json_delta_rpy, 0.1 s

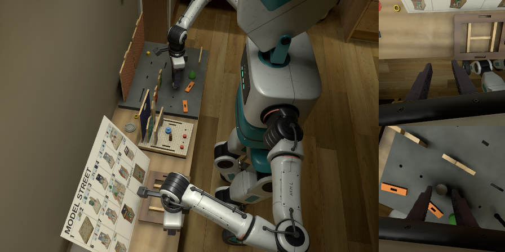R 380 -258 47, 0 1 -100, 23 -97 -1, 44. L 360 440 158, 0 0 -100, 0 -100 0, 45. Base. Camera 360 806 1207, -3 -57 -82, -100 -3 6

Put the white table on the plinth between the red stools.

{"right": {"position": {"x": -0.1, "y": 1.1, "z": -6.3}, "rotation": {"roll": -0.4, "pitch": -0.2, "yaw": 0.0}}}
